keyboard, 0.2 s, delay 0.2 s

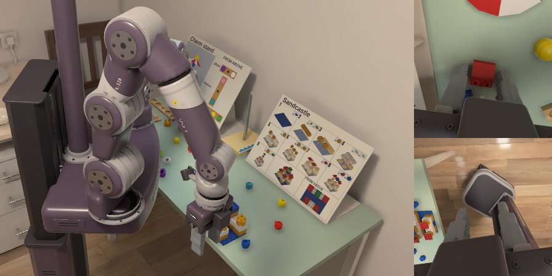R 52 736 678, -1 100 0, -69 -1 -72, 42. L -14 1030 1595, 0 100 1, -85 0 -52, 42. Base. Camera 1057, 4 56 83, 100 -7 0

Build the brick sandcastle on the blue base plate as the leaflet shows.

L> f1
